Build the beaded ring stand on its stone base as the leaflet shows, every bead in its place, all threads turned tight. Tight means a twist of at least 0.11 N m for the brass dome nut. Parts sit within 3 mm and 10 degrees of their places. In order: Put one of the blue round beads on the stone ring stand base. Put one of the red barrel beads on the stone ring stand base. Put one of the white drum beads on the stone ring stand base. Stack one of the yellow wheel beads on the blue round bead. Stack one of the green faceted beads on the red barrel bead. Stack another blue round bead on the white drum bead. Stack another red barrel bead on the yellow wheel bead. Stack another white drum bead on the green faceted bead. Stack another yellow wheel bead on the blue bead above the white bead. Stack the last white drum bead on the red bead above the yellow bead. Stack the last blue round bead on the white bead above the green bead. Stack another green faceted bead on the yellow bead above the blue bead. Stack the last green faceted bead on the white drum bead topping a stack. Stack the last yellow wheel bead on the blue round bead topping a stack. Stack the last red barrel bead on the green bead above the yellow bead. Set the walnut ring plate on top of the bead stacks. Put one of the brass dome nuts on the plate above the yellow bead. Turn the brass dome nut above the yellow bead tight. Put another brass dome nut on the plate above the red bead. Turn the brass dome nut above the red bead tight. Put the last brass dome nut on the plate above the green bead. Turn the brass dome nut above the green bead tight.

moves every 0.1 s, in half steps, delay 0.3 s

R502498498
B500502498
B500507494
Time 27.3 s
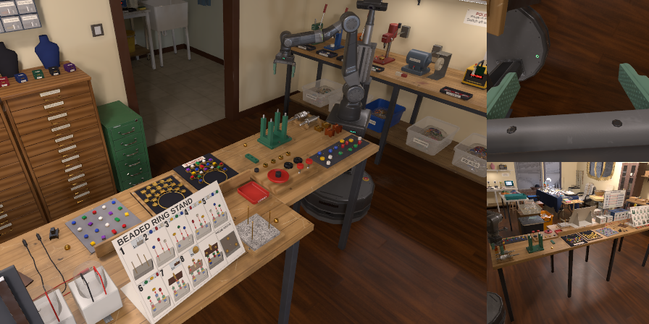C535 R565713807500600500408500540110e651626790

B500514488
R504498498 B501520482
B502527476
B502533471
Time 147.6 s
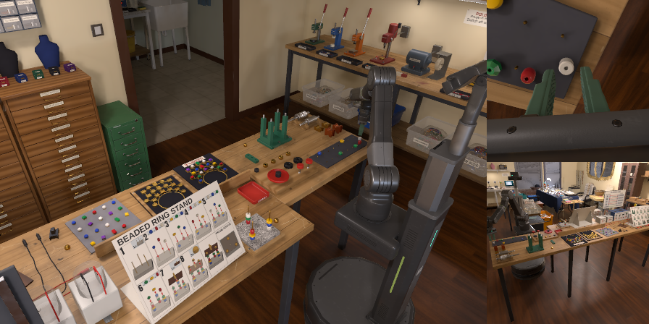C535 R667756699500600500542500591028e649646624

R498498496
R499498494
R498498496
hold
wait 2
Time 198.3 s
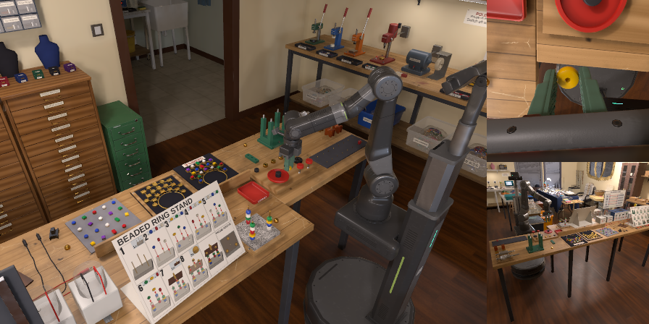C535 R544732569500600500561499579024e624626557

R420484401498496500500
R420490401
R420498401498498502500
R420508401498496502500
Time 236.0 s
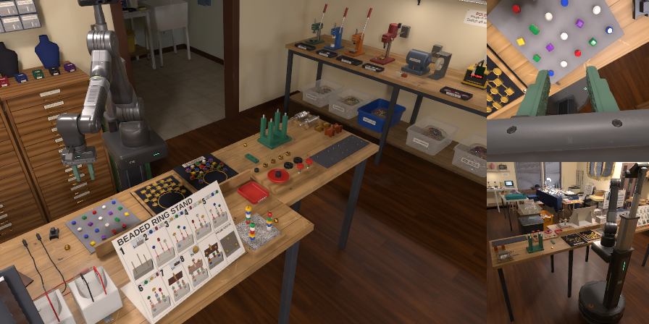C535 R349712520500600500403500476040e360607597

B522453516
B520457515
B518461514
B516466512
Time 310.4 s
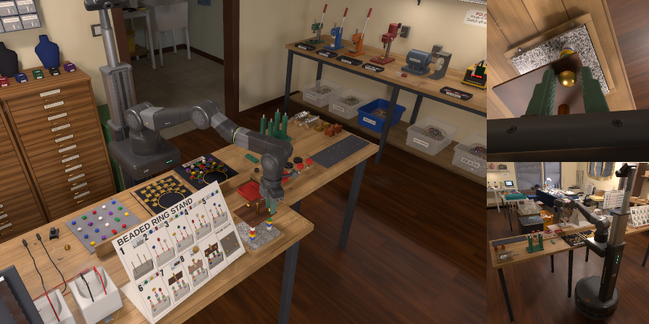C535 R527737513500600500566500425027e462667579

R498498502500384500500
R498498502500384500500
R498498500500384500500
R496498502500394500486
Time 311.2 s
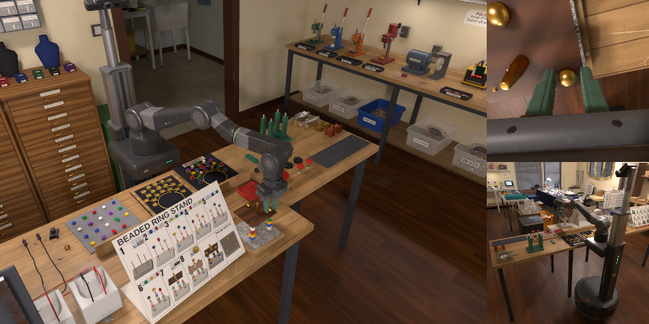C535 R527737513500600500579500561020e462667579

R498498502500550498500
R498498502500594500500
R498498502500612500500
R498498502500614500500
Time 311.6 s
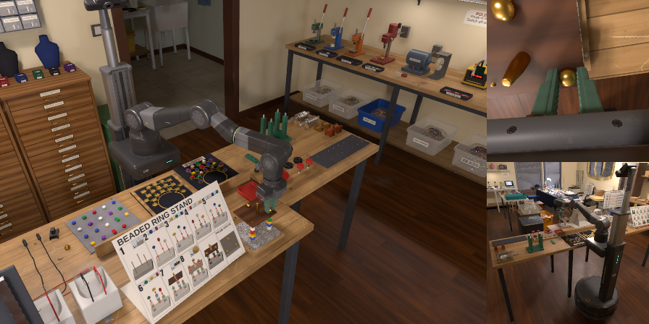C535 R527737513500600500592500539020e462667579

R498498502500614500500
R498498502500616500500
R498498502500616500500
R498498502500614500500
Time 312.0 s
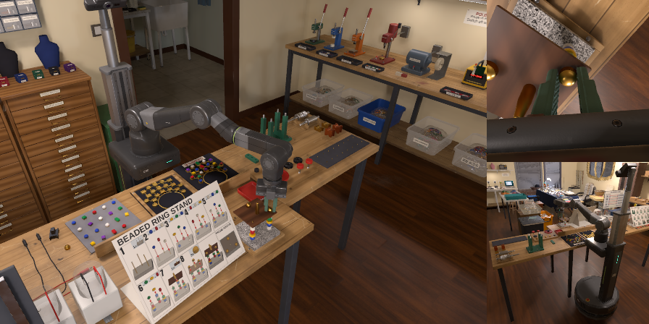C535 R527737513500600500593500464020e462667579

R498498502500614500500
R498498502500616500500
R498498502500616498500
R498498502500616498500
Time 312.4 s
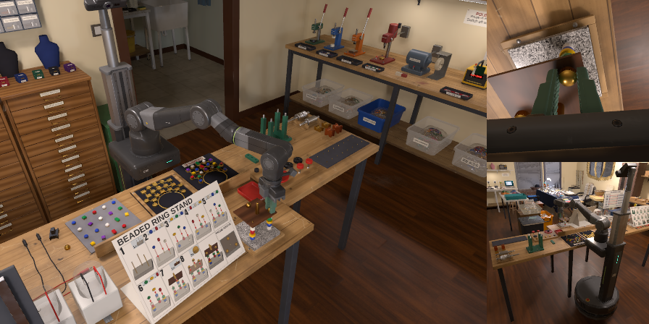C535 R527737513500600500519500402020e462667579

R498498502500616500500
R498498502500614500500
R498498502500614500500
R498498502500616498500
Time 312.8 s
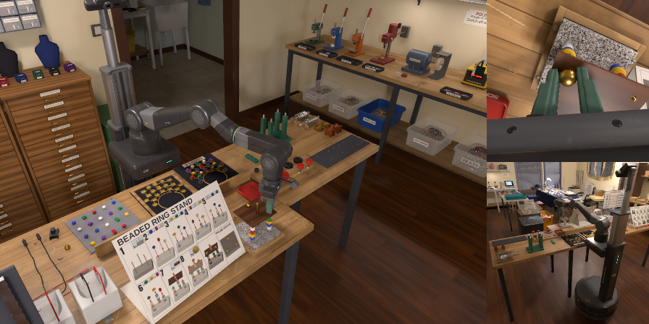C535 R527737513500600500444500417020e462667579

R498498502500616498500
R498498502500614500500
R498496502500614500500
R498496502500616498500
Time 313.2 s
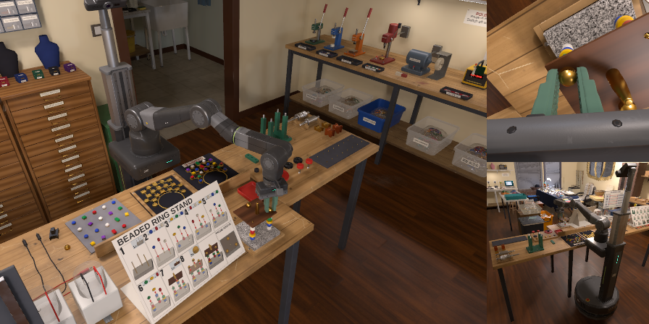C535 R527737513500600500400500502020e462667579

R498496502500616498500
R498496502500616498500
R498496502500616500500
R498496502500614500500
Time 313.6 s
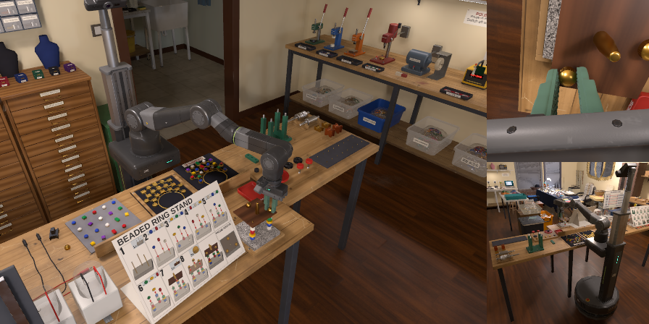C535 R527737513500600500430500571020e462667579

R498496502500614498500
R498496502500608498510
R498496502500568500508
R498496502500526500500
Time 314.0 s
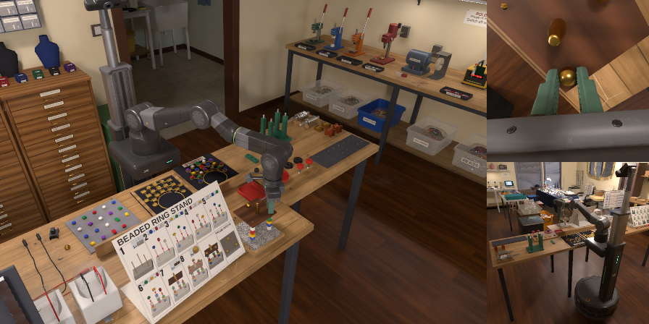C535 R527737513500600500511500599020e462667579

hold
R498498502
hold
hold
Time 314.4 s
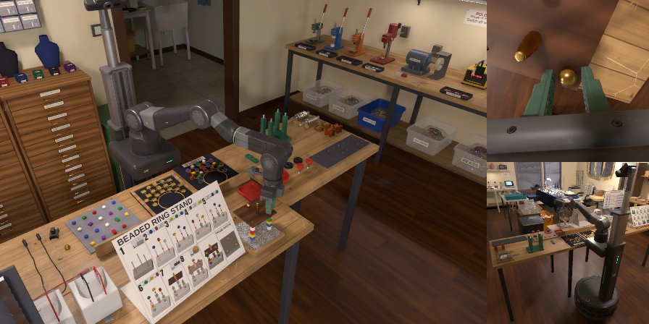C535 R527737513500600500542500591028e462667579

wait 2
R498498500500450500500
R498498500500400500500
R496500502500386500500
R496498502500386500500
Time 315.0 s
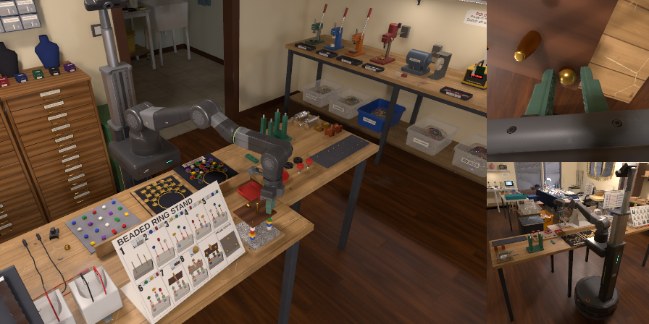C535 R527737513500600500536500593028e462667579

R498496502500384500500
R498498502500384500500
R498500502500384500500
R496498502500384500500
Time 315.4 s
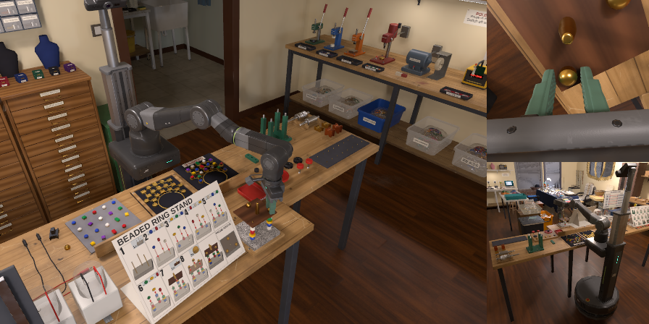C535 R527737513500600500442500582028e462668579

R496498502500384500500
R498498502500386500500
R498498502500386500500
R498498502500384500500
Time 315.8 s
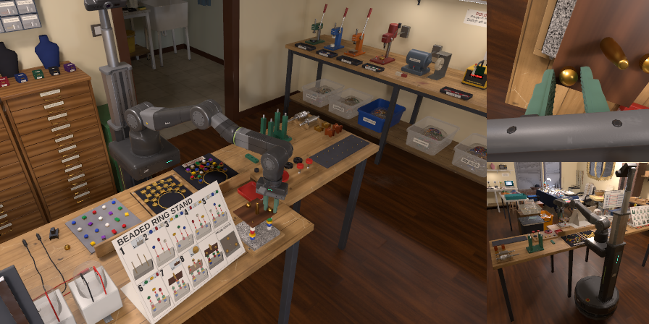C535 R527737513500600500400500506028e462667579

R496498500500384500500
R496498500500384500500
R498498502500384500500
R498498502500384500500
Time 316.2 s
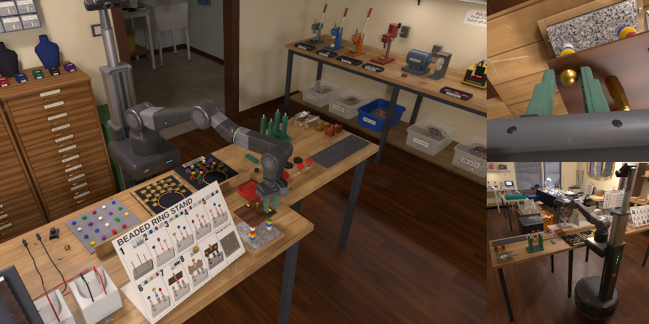C535 R527737513500600500425500434028e462667579

R498498502500384500500
R498498502500386500500
R498498502500386500500
R496498502500384500500
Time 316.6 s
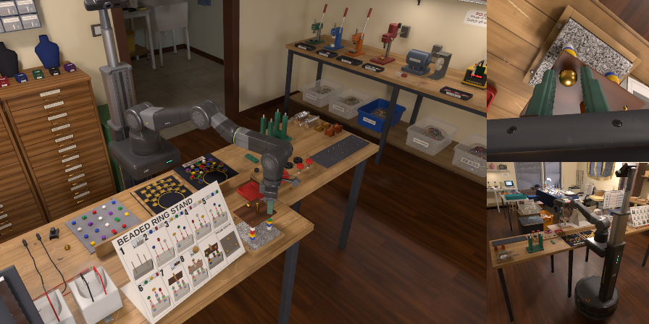C535 R527737513500600500505500400028e462668579

R496498500500384498500
R498498500500384498500
R498498502498384500500
R498498502498384500500
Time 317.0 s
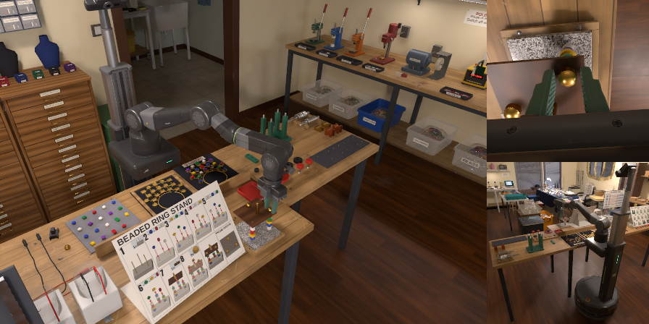C535 R527737513500600500581500441028e462668578

R498498502500386500500
R496498502500394500486
R496498502500434500500
R498498502500478500500
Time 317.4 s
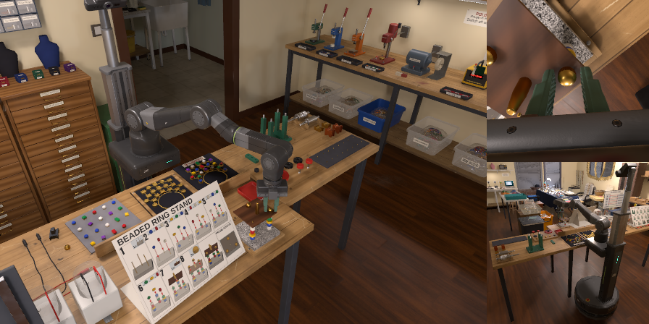C535 R527737513500600500597500526028e462668579

hold
hold
R498498502500500498500
R498498502500508498500
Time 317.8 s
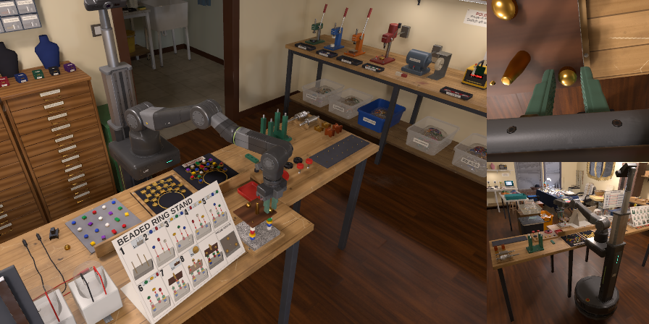C535 R527737513500600500579500562020e462668579

R498498502500550500500
R498498502500594500500
R498498502500610500500
R498498502500614500500
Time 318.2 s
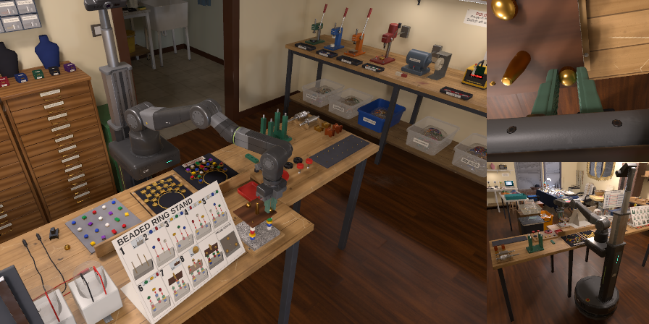C535 R527737513500600500583500555019e462667579

R498498502500616500500
R498498502500616500500
R498498502500614500500
R498498502500614500500
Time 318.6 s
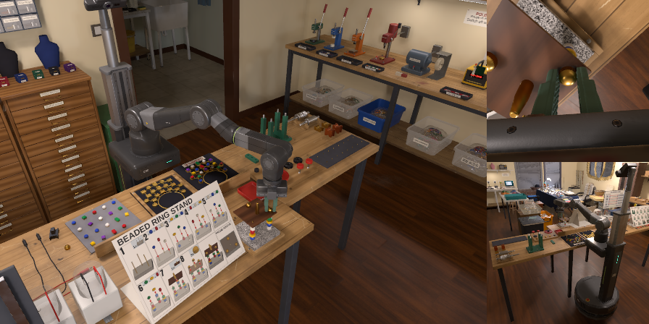C535 R527737513500600500593500463019e462667579

R498498502500616500500
R498498502500616500500
R498498502500614498500
R498498502500614498500
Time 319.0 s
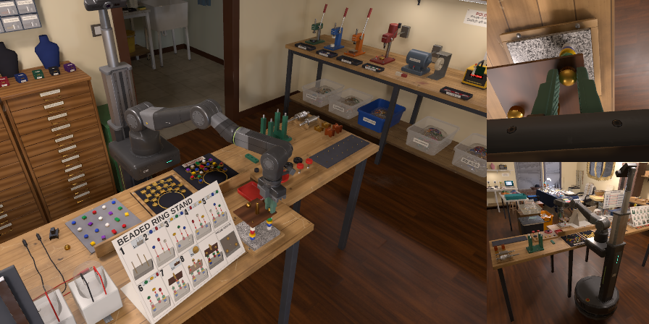C535 R527737513500600500530500405019e462667579

R498498502500616500500
R498498502500616500500
R500498502500616500500
R498498502500616500500
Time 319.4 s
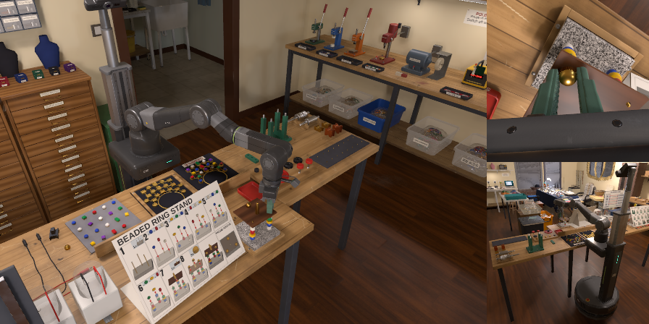C535 R527737513500600500445500416019e462667579

R498498502500614498500
R498498502500614498500
R498498502500616500500
R498498502500616500500
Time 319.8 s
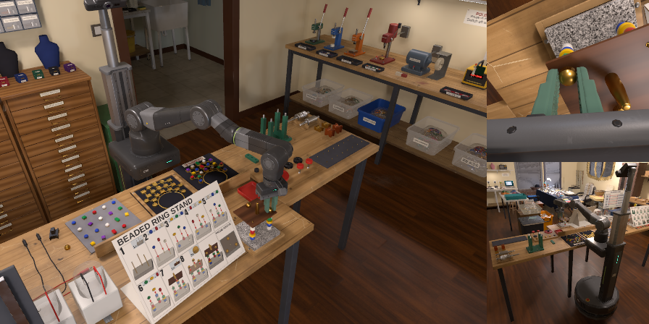C535 R527737513500600500402500479019e462667579

R498498502500614498500
R498498502500614498500
R498498502500616500500
R498498502500616500500
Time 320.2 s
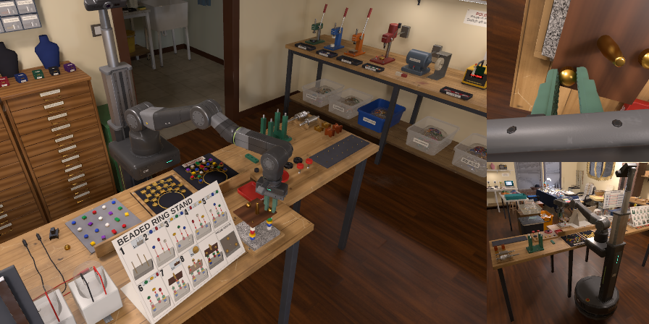C535 R527737513500600500422500563019e462667579

R498496502500616500500
R498496502500608500510
R498496502500568500508
R498496502500524498500
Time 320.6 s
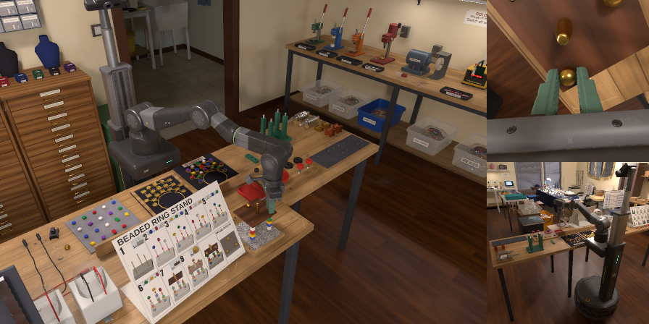C535 R527737513500600500500500600019e462667579

hold
R498498500500500500500
R498500500
hold
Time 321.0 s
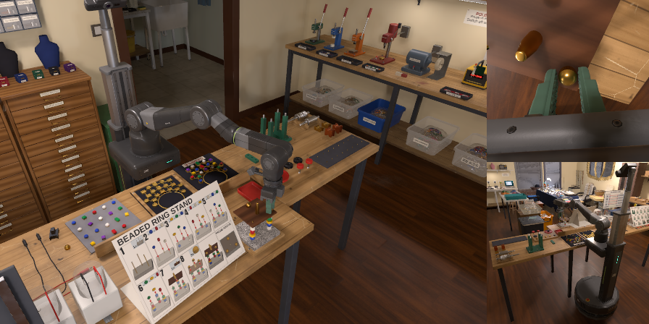C535 R527737513500600500541500591029e462667579

hold
hold
R498498502500456500500
R498498502500410500500
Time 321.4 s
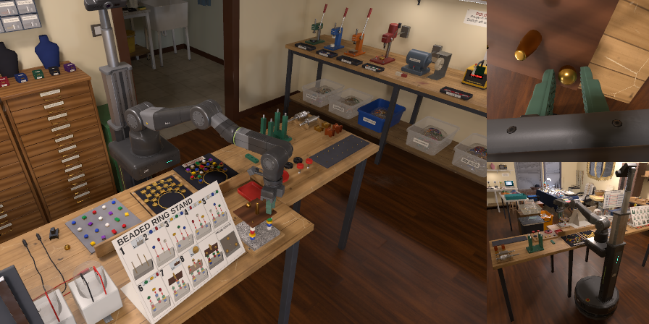C535 R527737513500600500541500591027e462667579

R496498502500396500500
R496498502500396500500
R498498500500396500500
R498498502500394500500
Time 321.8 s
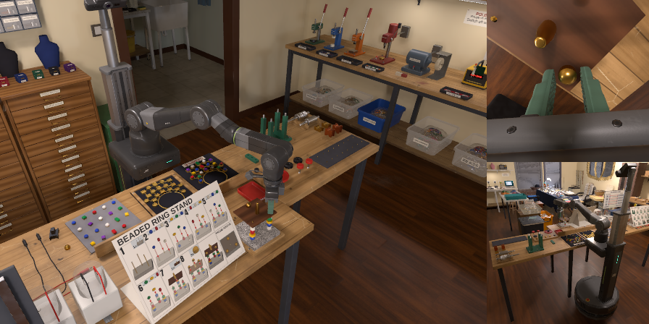C535 R527737513500600500488500599027e462668579

R498500502500394498500
R498498502500396498500
R496498500500396500500
R496498502500394500500
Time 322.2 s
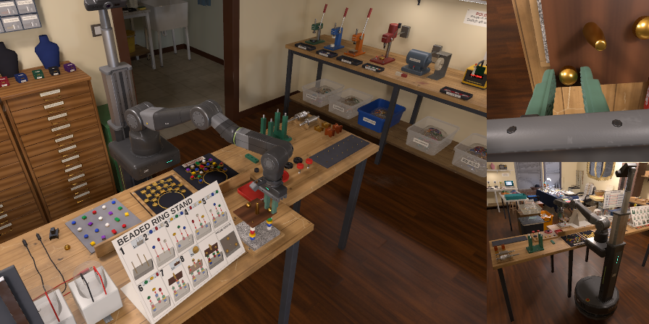C535 R527737513500600500420500559027e462667579

R498498502500394500500
R498498502498396500500
R498498502498396500500
R496498502500394500500
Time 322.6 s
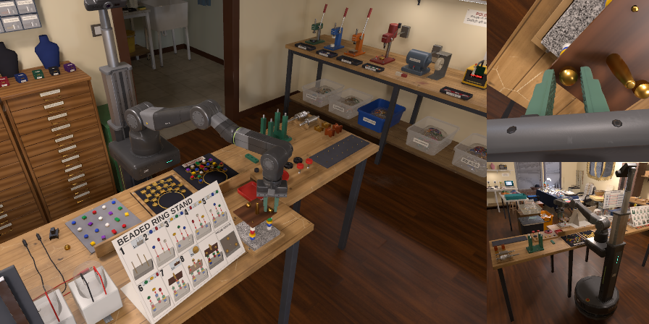C535 R527737513500600500402500482027e462667579

R496498502500394500500
R498498500500396500500
R498498500500396500500
R498500502500394500500
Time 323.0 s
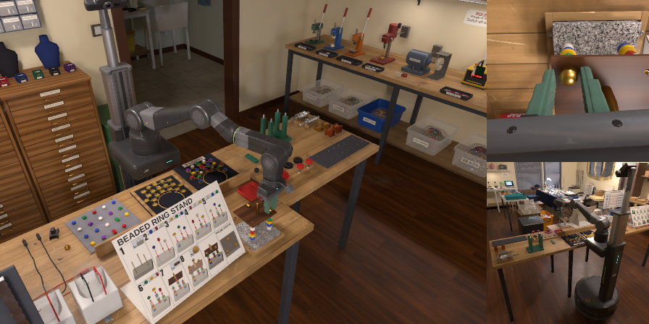C535 R527737513500600500445500416027e462667579

R496498502500394500500
R496498502500396500500
R498498502498396500500
R498498502498402500473
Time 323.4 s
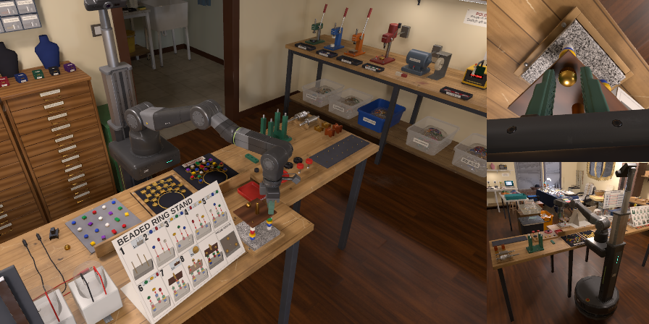C535 R527737513500600500523500403027e462667579

R498496502500440500500
R498498500500480500500
hold
hold
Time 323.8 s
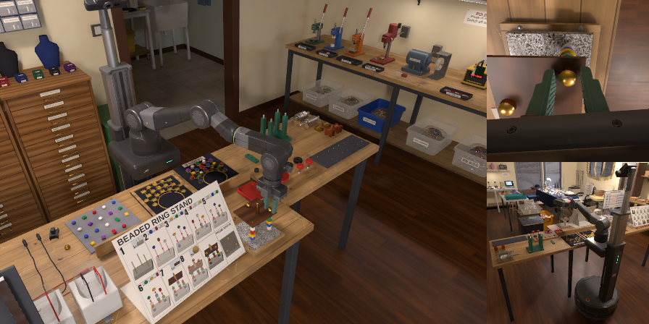C535 R527737513500600500579500438027e462667579

hold
hold
hold
R498498502500508498500
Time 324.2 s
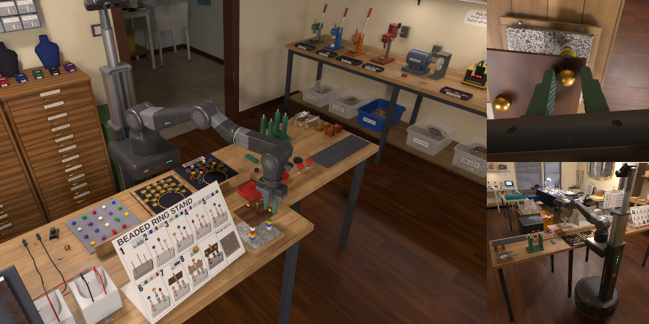C535 R527737513500600500579500438020e462668579

R498498502500548498500
R498498502500592500500
R498498502500610500500
R498498502500612500500
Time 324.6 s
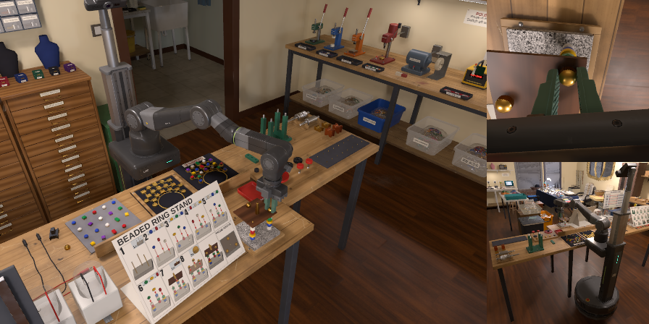C535 R527737513500600500568500426019e462667579

R498498502500612500500
R498498502500612500500
R498498502500614500500
R498498502500614500500
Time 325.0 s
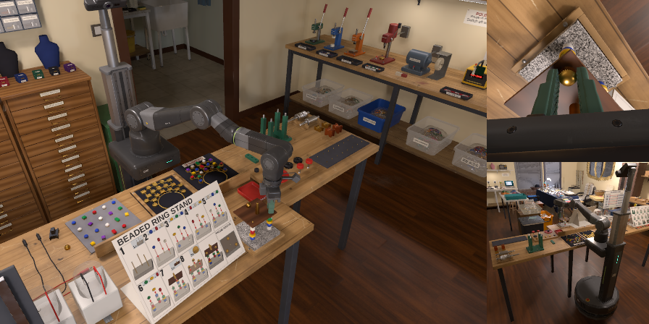C535 R527737512500600500489500401019e462667579

R498498502500612500500
R498498502500612500500
R498498502500614500500
R498498502500614500500
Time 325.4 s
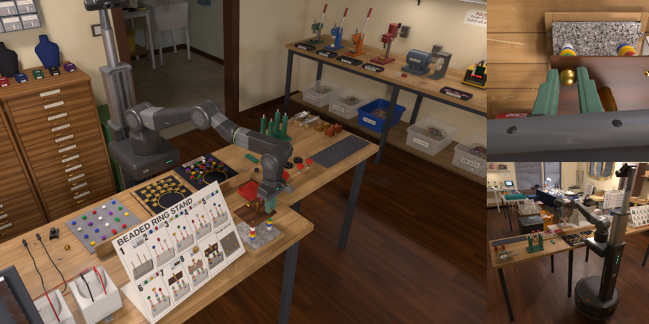C535 R527737512500600500417500445019e462668579

R498498502500612500500
R498498502500614500500
R498498502500614500500
R498498502500614498500
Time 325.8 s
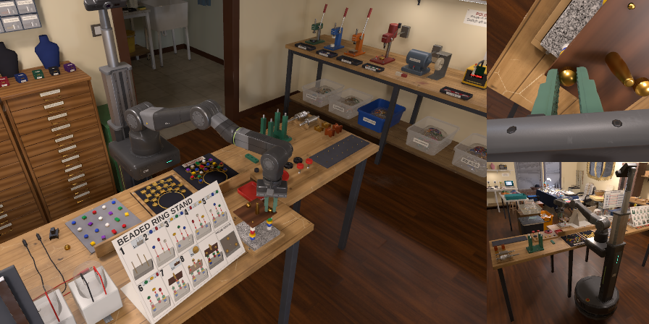C535 R527737512500600500404500528019e462668579

R498498502500614498500
R498498502500614500500
R496498502500614500500
R496498502500606500500
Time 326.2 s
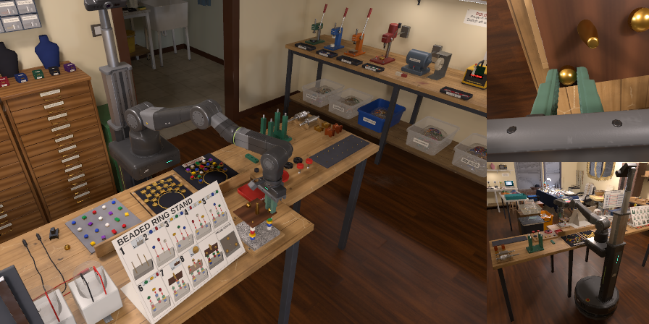C535 R527737513501600500460500591020e462667579

R496498502500566500500
R498498502500524500500
hold
hold
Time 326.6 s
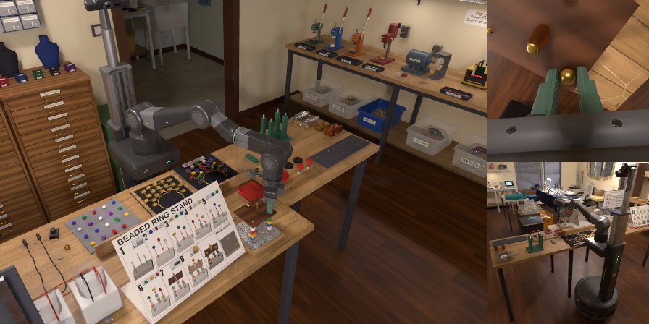C535 R527737512500600500530500595020e462667579

R498498502500512500500
R498498502500524500500
R498498502500518500500
hold
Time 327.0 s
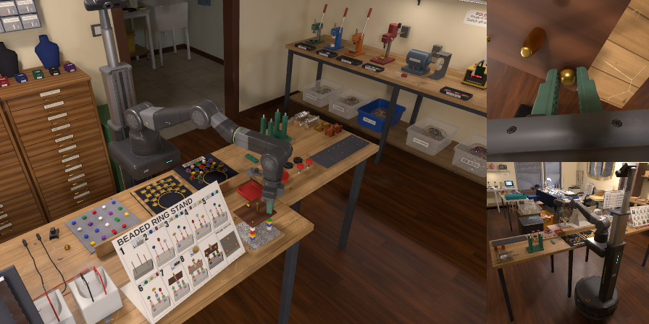C535 R527737512500600500537500593020e462667579

hold
R498498502500502500510
R498498502500500500509
hold
hold
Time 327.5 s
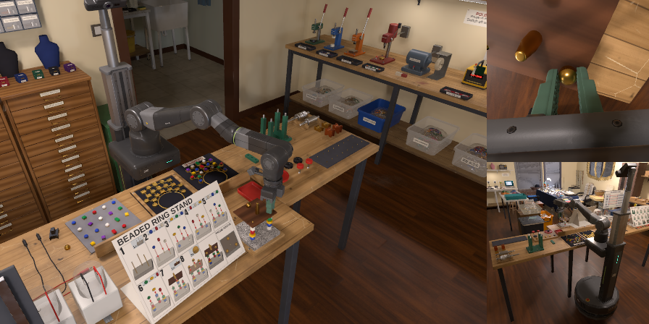C535 R527737512500600500541500591019e462668579

hold
R496498502
R496492504
R491468511
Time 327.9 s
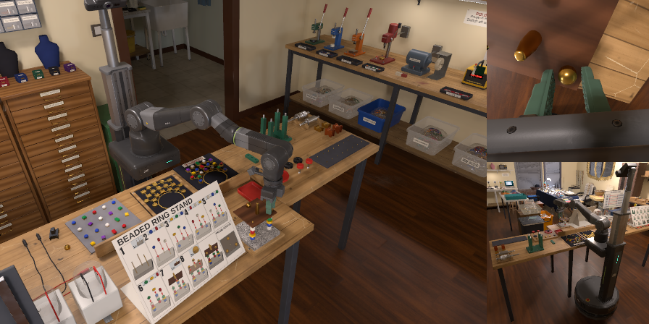C535 R527737513500600500541500591028e462668579

R483446524500498500503
R468446551500492500500
R454462576500486500500
R442468590500484500500
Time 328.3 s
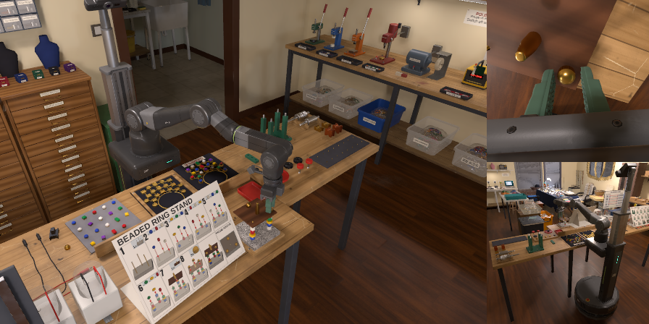C535 R525731515500600500541500591028e460660581

R433468598500482500500
R418472588500480500500
R398478566500480500500
R382490534502480500500
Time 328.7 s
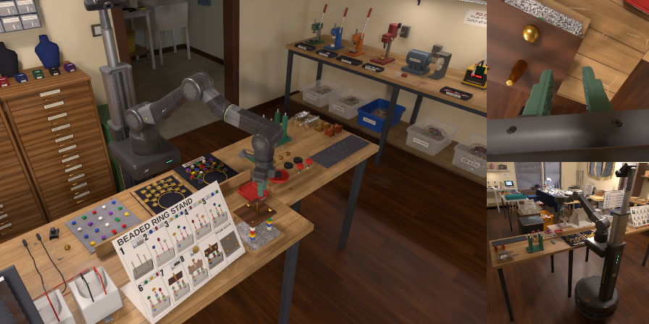C535 R516724531500600500531500595031e449633594

R373500503502480502500
R371506484502480502500
R371506480500482500500
R371506480500482500500
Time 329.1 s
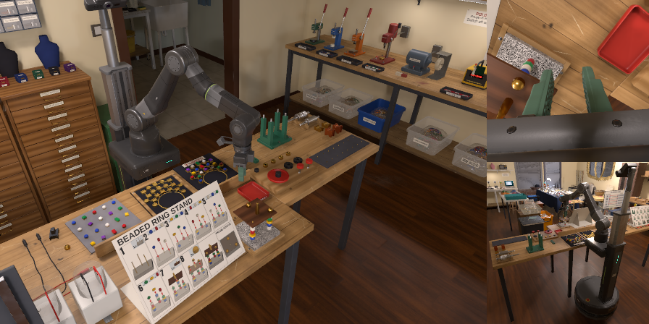C535 R489721542501600499514500599031e433616601

R371506480500482502500
R374508479500482502500
R373508481500482502500
R371508480500482502500
